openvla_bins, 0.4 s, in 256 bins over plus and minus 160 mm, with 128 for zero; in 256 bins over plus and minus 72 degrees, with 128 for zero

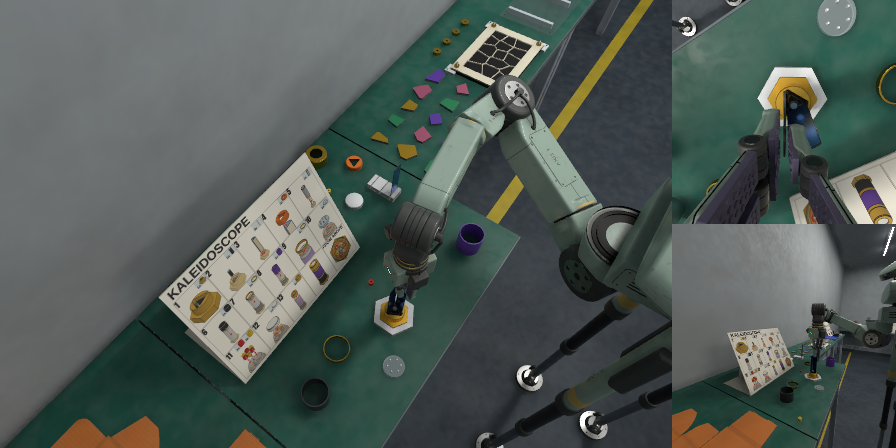R 141 134 1021, 4 52 85, -92 35 -18, 6. Base. Camera 1088, -3 -52 -85

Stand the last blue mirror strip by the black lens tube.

128 125 123 128 128 128 17 128 128 128
